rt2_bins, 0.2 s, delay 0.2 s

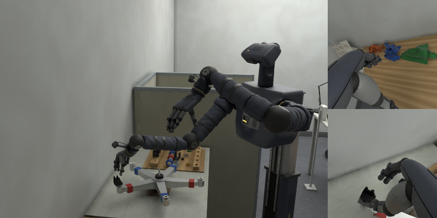R 673 -351 921, 23 1 -97, 4 -100 0, 43, tips 15 18 124, 23 76 125, 6 76 125, -10 40 66, -21 39 60. L 546 96 1279, 0 0 -100, -100 0 0, 96, tips 15 12 123, 21 -106 124, 4 -106 125, -13 -107 122, -28 -104 102. Base. Camera 1134 1150 1672, -42 -87 -26, -90 43 0

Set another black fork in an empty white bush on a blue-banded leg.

0 96 96 130 128 128 128 140 128 128 128 128 128 128 128 128 128 128 128 128 128 128 128 128 128 128 128 128 128 0 128 128 128 128 128 128 128 128 128 128 128 128 128 128 128 128 128 128
